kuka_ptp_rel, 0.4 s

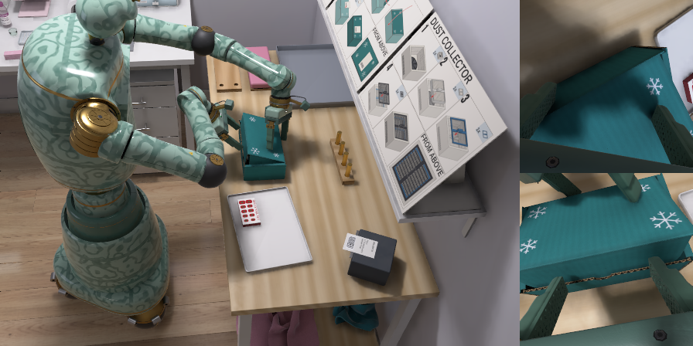R joints 76 13 -93 114 67 -126 142, 475 3 109, 67 -2 -74, -2 -100 1, 85. L joints 84 6 -82 48 121 -85 25, 606 -7 84, -8 -42 -90, -57 -73 39, 100. Torso joints 267. Base. Camera 323 -1259 1348, 12 66 -74, 99 -13 4

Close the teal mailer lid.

R: PTP_REL {A1 4.02, A2 9.19, A3 -0.66, A4 8.87, A5 7.20, A6 -2.88, A7 -8.15}
L: PTP_REL {A1 -0.33, A2 1.18, A3 -1.41, A4 3.88, A5 -4.08, A6 3.08, A7 0.94}
